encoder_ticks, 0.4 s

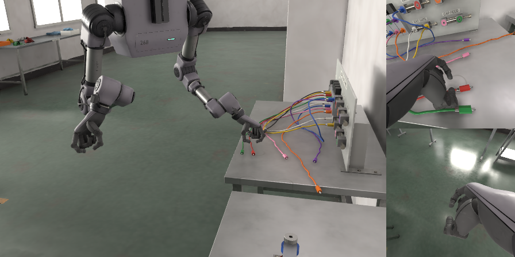R joints -23 5 136 -26 -110 138, 267 -391 217, 53 -9 -84, -64 -69 -33, 12, tips 15 28 108, 23 65 109, 5 43 74, -11 40 66, -27 38 60. L joints -39 8 108 -30 -42 95, 256 358 41, 29 -20 -93, -46 -89 5, 10, tips 15 -28 109, 22 -65 110, 5 -43 74, -11 -40 66, -27 -37 59. Torso joints 643. Base. Camera 1391 -732 710, -78 52 -35, 57 82 -4
1792,2110,3592,1753,797,3619,12,15,28,108,23,65,109,5,43,74,-11,40,66,-27,38,60,1600,2135,3271,1705,1574,3127,10,15,-28,109,22,-65,110,5,-43,74,-11,-40,66,-27,-37,59,643,0,0,2048

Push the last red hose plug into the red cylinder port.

1791,2109,3592,1752,797,3619,12,15,28,108,23,65,109,5,43,74,-11,40,66,-27,38,60,1650,2111,3152,1641,1632,3185,11,16,-28,108,23,-65,110,5,-43,74,-12,-40,66,-27,-37,59,643,0,0,2048
